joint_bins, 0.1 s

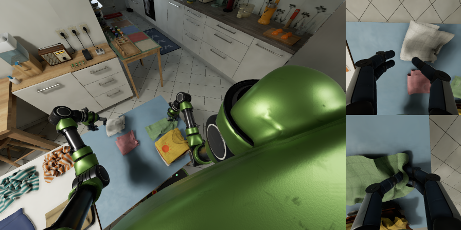R joints 23 1 106 42 -111 91, 448 -299 835, 0 0 -100, -17 -99 0, 0, tips 0 -7 143, 12 7 145, -12 7 145. L joints 1 29 82 42 -104 96, 652 157 927, 11 -1 -99, -8 -100 0, 35, tips 0 27 145, 12 -26 147, -12 -26 147. Torso joints 628. Base. Camera 90 -40 1620, 43 -30 -85, -58 -82 0

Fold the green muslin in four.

127 127 131 126 129 128 0 128 128 128 128 128 128 128 128 128 128 128 128 128 128 128 72 128 128 128 128 128 128 128 128 128 128 128 128 128
